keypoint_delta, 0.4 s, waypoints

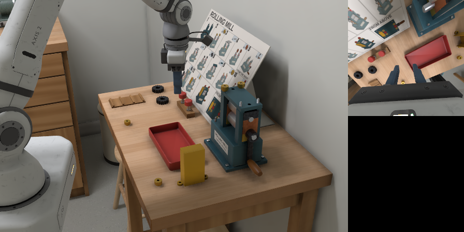R -3 549 1143, 0 100 0, -7 0 -100, 37. Base. Camera 1551, -1 49 87, 100 3 0

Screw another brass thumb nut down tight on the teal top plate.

R408545530460501486542501513 B500500500
